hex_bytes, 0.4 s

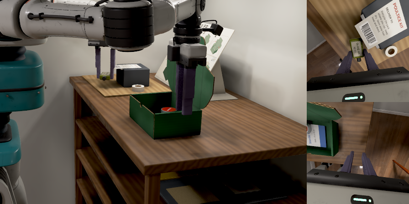R 87 307 1033, 1 100 0, 33 0 -95, 30. L -178 371 1663, -1 100 1, 100 1 -6, 41. Base. Camera 430, 1 27 96, 100 -3 0

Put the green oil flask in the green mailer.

800800800800800800C4470A8454B07FC80B8B0B72800800800
